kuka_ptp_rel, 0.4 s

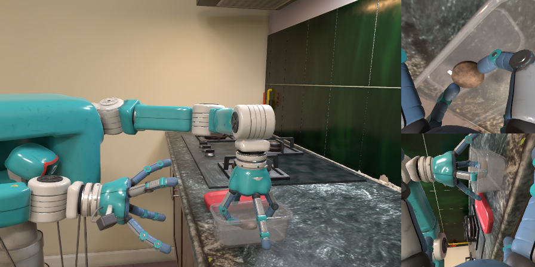R joints 81 25 -80 101 -11 -36 -41, 491 162 88, 54 83 -10, -63 32 -71, 126, tips 0 -86 115, 86 0 115, 0 86 115, -86 0 115. L joints 81 51 -61 69 -93 97 91, 578 298 27, 0 1 -100, 54 84 1, 33, tips 0 23 111, 92 0 112, 0 -24 111, -90 0 113. Torso joints 372. Camera 911 -165 317, -71 69 -18, 69 72 1

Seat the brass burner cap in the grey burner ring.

R: PTP_REL {A1 -0.01, A2 -0.04, A3 -0.01, A4 -0.09, A5 -0.01, A6 0.06, A7 0.01}
L: PTP_REL {A1 5.48, A2 0.20, A3 1.07, A4 -2.80, A5 2.04, A6 5.36, A7 -0.94}
L: GRIP(18.5)
L: SET_thumb({thumb_x 0.0, thumb_y -3.4, thumb_z -1.5})
L: SET_index({index_x -5.4, index_y 0.0, index_z 3.5})
L: SET_middle({middle_x 0.0, middle_y 3.9, middle_z -2.6})
L: SET_ring({ring_x 6.5, ring_y 0.0, ring_z 4.2})
